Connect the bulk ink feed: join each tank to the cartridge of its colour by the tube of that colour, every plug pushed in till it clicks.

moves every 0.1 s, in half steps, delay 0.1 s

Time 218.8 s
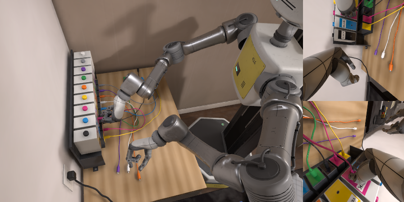C553 R449703379414551499521535409000t517539634i518562636m507549567r489547560e538673470 L491698320481575436596500471011t515469634i516430636m506453580r489457571e570615283

R506500503t504534484
R506498503t504534484
R506498503t504535483
Rt504535483
Rt504532486i506467483
Rt503526489i504473487
R504498503t501509497i502490497
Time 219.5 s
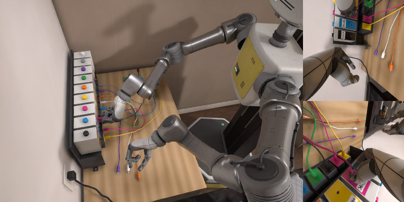C553 R449703379414551499521535409001t517538634i518562636m507549567r489547560e538674470 L491698320481575436596500471011t515469634i516430636m506453580r489457571e570615282

R502498502t500500499i501500500
Rt500499500i500501500
R504498503
R514490502t500500499i499500500
R526480504t500498499i500502499
R542466506t499494500i499507499m500499503r500498503
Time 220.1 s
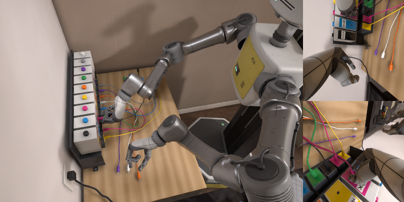C553 R449703379414551500521535409004t516536634i518564637m507549567r489547560e538674471 L491698320481575436596500471011t515469634i516430636m506453580r489457571e571615282

R550460515m500499505r500497507
R551460538496510499500t499497501i498504500m500499508r500497507
R545466567492524499500m500500505r500499506
R532474587490532499500m500501504r500500504
R521482594490536499500m500500502r500500503
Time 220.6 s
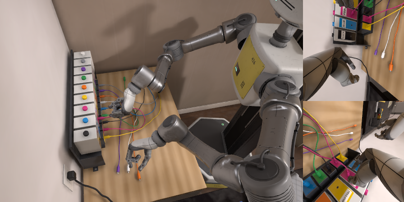C553 R461694387414551504515532406013t515530634i516571636m507547575r489544568e539678481 L491698320481575436596500471011t515469634i516430636m506453580r489457571e571615282

R513490593488538500500m500500502
R509494590488540500500m500500502
R506494588490540499500m500500502
R504494587490540499500m500500502
R502496585490540501500m500500502
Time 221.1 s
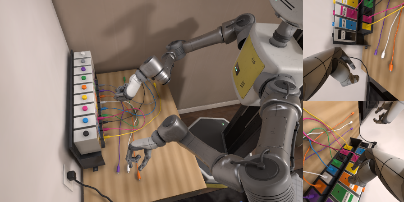C553 R464691408418553524487523404012t515531634i516571636m507548578r489544571e545687492 L491698320481575436596500471011t515469634i516430636m506453580r489457571e571615282

R503498581490538501500
R501498581490538501500
R499498579490538501500
R499500579490540499500
R499500579490538499500
